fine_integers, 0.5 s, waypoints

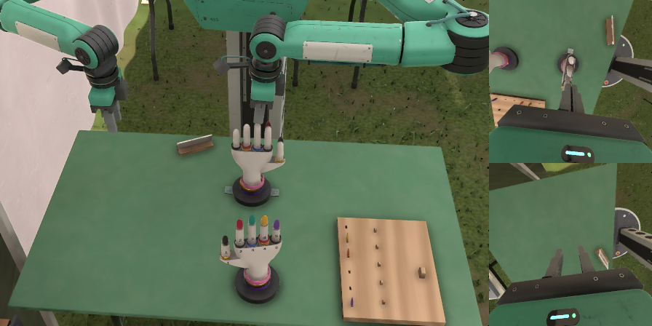R 435 -259 198, -1 1 -100, -100 -8 1, 31. L 423 78 248, -2 -9 -100, -99 -11 3, 1. Base. Camera 1388 207 1094, -69 -12 -71, -16 99 -1
43475,-25949,19760,-23125,21252,220,3103,42279,7824,24761,22792,-20452,648,122,0,0,0

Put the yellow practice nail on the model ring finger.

43460,-25943,19812,-23133,21280,164,3103,42279,7824,24961,22767,-20477,637,1322,23,-15,-6
